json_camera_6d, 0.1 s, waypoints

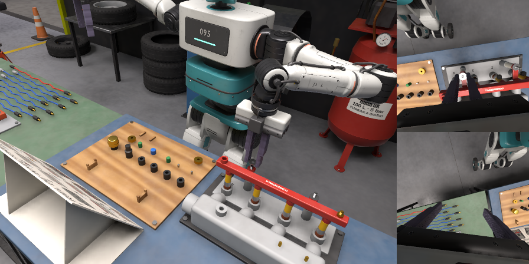R -453 -418 1112, -3 81 59, 54 51 -67, 128. L 155 78 778, -4 80 59, 82 36 -44, 22. Base. Camera 651, 4 -80 -60
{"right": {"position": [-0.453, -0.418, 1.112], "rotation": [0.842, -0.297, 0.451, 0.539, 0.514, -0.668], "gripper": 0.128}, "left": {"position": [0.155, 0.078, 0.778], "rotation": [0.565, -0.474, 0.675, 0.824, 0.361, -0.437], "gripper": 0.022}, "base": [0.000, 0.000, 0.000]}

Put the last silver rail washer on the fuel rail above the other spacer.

{"right": {"position": [-0.454, -0.418, 1.113], "rotation": [0.838, -0.302, 0.454, 0.545, 0.515, -0.662], "gripper": 0.128}, "left": {"position": [0.154, 0.080, 0.778], "rotation": [0.564, -0.473, 0.676, 0.825, 0.362, -0.435], "gripper": 0.000}, "base": [0.000, 0.000, 0.000]}
